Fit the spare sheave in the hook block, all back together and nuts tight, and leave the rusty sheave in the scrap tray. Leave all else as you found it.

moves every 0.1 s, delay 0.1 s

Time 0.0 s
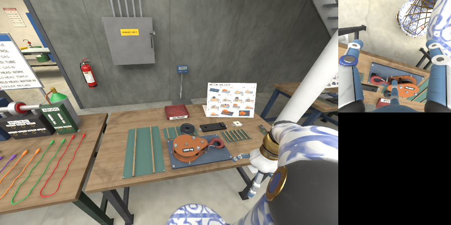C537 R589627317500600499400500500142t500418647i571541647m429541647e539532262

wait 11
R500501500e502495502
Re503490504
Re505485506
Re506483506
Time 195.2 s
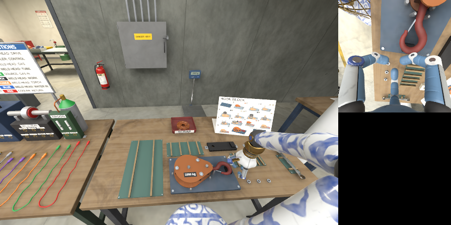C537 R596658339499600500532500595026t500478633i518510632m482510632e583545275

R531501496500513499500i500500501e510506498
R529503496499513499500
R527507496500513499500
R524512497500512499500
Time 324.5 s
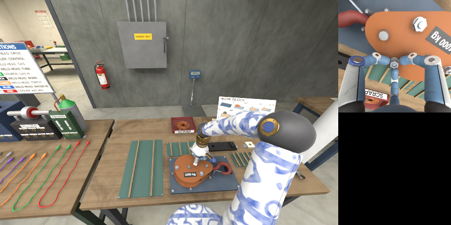C537 R545666359500600500401500486024t500480632i517510632m483510632e568548303

R501501500500440500500
R500500500500441499500
R500500500500441500500e524515501
R500501500500440500500
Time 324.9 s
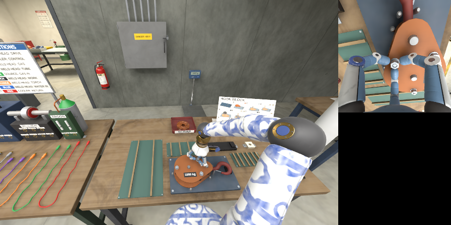C537 R545666359500600499449500414024t500480632i517510632m483510632e576553304

R501501500501444500500
R500500500501465500500
R500500499500487500500
R500500500
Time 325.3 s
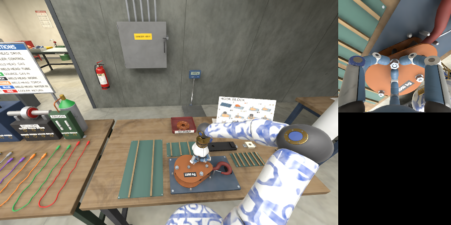C537 R545666359500600500521500402024t500480632i517510632m483510632e585559304

hold
Rt500503500i498499500m502499500
R500500500500502500500t500505500i496497500m504498500
R500500500500505500500t500505500m504498500
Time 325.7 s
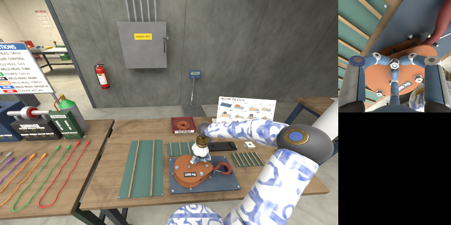C537 R545666359500600500523500403023t500481632i517510633m483510632e585559304

R500500500500514500500t500504500i496497500m504498500
R500500500500525500500t500499500i499500500m502499500
R500500500500541500500t500501499i497499498m503498498
R500500500500553500500t500504497i493497495m506496495
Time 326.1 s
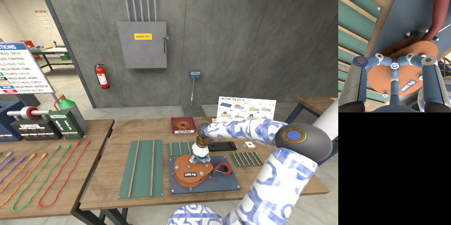C537 R545666359500600500502500400015t500485633i514507633m487508633e583557304

R500500500500558500500t500506496i491495494m508495494e481488499
R499499500500560500500
R499499500500559500500i493496495
R500499500500559500500
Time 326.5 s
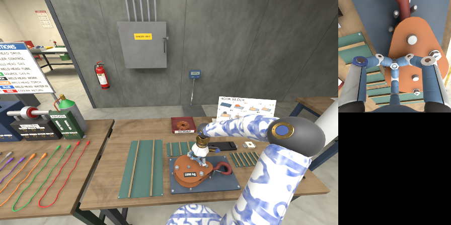C537 R545667359500600500427500432012t500486632i512506632m488508632e574552304

R500499500500560501500
R500499500500560500500
R500499500500559500500
R499499500500558500500
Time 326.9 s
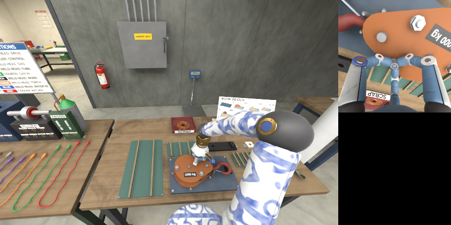C537 R546667359500600500401500514012t500485632i512506631m488508632e565547304

R499499500500560500500
R500499500500559500500e486496501
R500499500500560501500
R499499500500559501500
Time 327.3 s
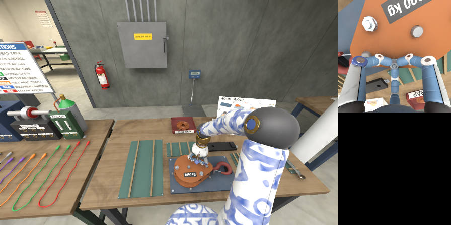C537 R546667359501600500448500585012t500485632i512506631m488507632e557545304

R499499500500560500500
R499499500500560500500
R499499500500560500500
R499499500500560500500
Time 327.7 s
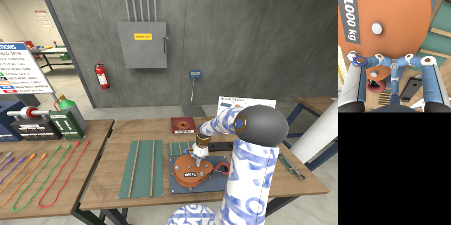C537 R546667359500600500534500594012t500485632i512506631m488508632e551544304

R499499500500559500500
R499500500500559500500
R499500500500560500500
R499499500500560501500e490500500
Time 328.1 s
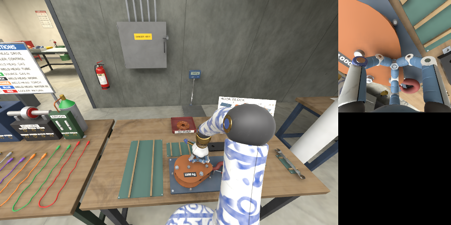C537 R546667359500600500594500534012t500486631i512507631m488508632e544544305

R499499500500559501500
R499500500499555500500
R498500500499534500500
R498499500500513500500i493497495m506494495
